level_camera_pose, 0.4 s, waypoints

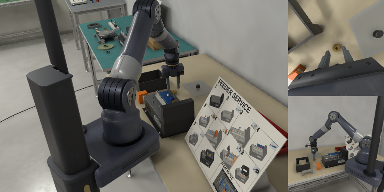R 86 737 1425, 0 100 0, 100 0 9, 41. Base. Camera 1629, -5 48 88, 100 10 0
R522684606500600500600500509041 B500500500

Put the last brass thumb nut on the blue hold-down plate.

R522690606
